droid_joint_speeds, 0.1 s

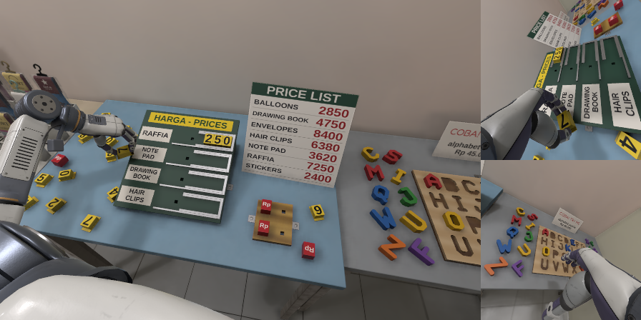R joints 87 88 -92 126 -124 62 -124, 470 -391 208, 0 0 -100, 98 -18 0, 96, tips 15 -12 123, 21 106 124, 4 106 125, -13 107 122, -28 104 102. L joints -9 49 37 90 81 -85 -64, 420 561 118, 13 5 -99, -75 66 -6, 30, tips 15 -24 124, 24 -69 126, 6 -69 126, -10 -41 57, -21 -41 52. Torso joints 751. Base. Head 25 49. Camera 121 33 638, 59 27 -76, 42 -91 0

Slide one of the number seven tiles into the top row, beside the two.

[0.00, 0.00, 0.00, -0.01, 0.00, 0.00, 0.00, 0.00, 0.000, 0.000, 0.000, 0.000, 0.000, 0.000, 0.000, 0.000, 0.000, 0.000, 0.000, 0.000, 0.000, 0.000, 0.000, 0.88, 0.43, -1.14, -0.42, 0.43, -0.60, -1.40, 0.84, 0.000, 0.000, 0.000, 0.000, 0.000, 0.000, 0.000, 0.000, 0.000, 0.000, 0.000, 0.000, 0.000, 0.000, 0.000, 0.000, 0.000, 0.000, 0.00, 0.00, 0.00]
